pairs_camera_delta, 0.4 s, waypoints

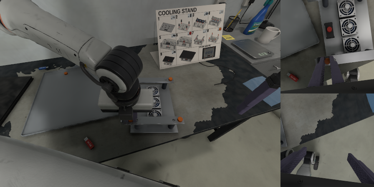R 366 60 337, 0 62 78, 97 20 -16, 128. L -35 89 423, 0 50 87, 100 0 0, 16. Base. Head 15 52. Camera 469, 0 -62 -78

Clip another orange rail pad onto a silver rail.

R: position x=+0 y=+0 z=+1 | L: position x=+0 y=+8 z=+10 rotation rx=-0.1 ry=+0.1 rz=-0.1 grip=-16 | base forward=+0 left=+0 turn_left=+0.0 | head pan=-0.1 tilt=+0.0
